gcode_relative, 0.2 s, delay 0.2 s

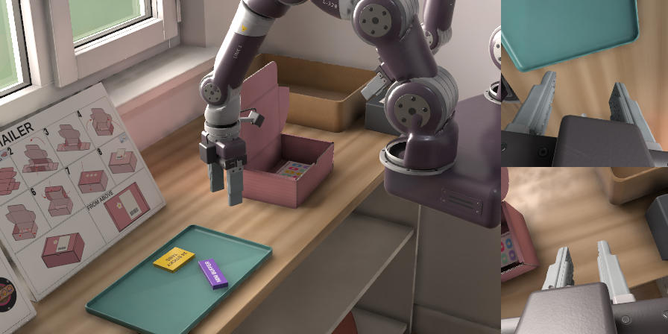R 432 -222 171, 67 1 -74, 2 -100 1, 30. L 428 291 108, 0 -1 -100, 96 -28 0, 61. Base. Camera -609 1347 877, 61 -66 -44, -74 -67 -2

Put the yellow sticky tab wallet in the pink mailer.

T1 G91 G1 X-0.2 Y0.4 Z0.2
T2 G91 G1 X6.1 Y43.4 Z-6.3 A0.1 B-0.5 C9.1 S61.3
